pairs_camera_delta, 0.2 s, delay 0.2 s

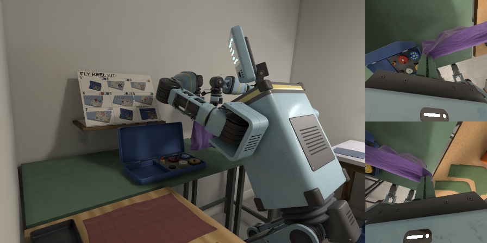R 202 -39 1368, -4 98 18, 28 -17 95, 2. L 63 -25 1256, -4 98 18, 100 3 7, 3. Base. Camera 432, 5 -98 -18

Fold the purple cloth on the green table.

R: position x=+4 y=-21 z=+3 rotation rx=+0.0 ry=-1.0 rz=-0.2 grip=+1 | L: position x=-3 y=-21 z=+2 rotation rx=+0.0 ry=+2.6 rz=+1.1 grip=+1 | base forward=+0 left=+0 turn_left=+0.0
